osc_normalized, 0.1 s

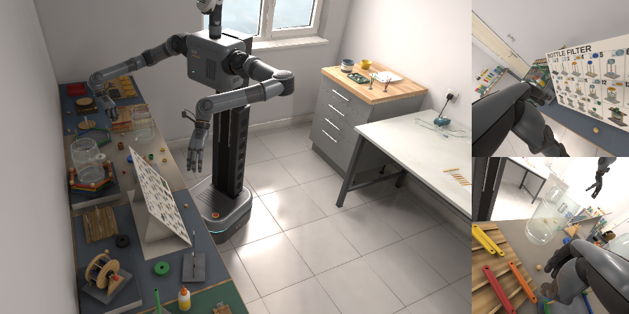R 426 -449 96, 2 4 -100, 8 100 4, 18, tips 17 30 123, 25 65 125, 6 64 124, -13 40 66. L 544 340 271, -1 1 -100, -87 -50 0, 96, tips 17 13 122, 29 -106 123, 6 -107 125, -18 -107 121. Base. Camera 1332 1136 1143, -64 -47 -61, -63 78 6

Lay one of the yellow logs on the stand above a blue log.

[-0.131, -0.065, 0.001, 0.010, 0.001, -0.035, 0.62, 0.000, 0.000, 0.000, 0.000, 0.000, 0.000, 0.000, 0.000, 0.000, 0.000, 0.000, 0.000, 0.000, 0.000, 0.000, 0.000, 0.000, 0.000, -1.00, 0.000, 0.000, 0.000, 0.000, 0.000, 0.000, 0.000, 0.000, 0.000, 0.000, 0.000, 0.000, 0.000, 0.000, 0.000]
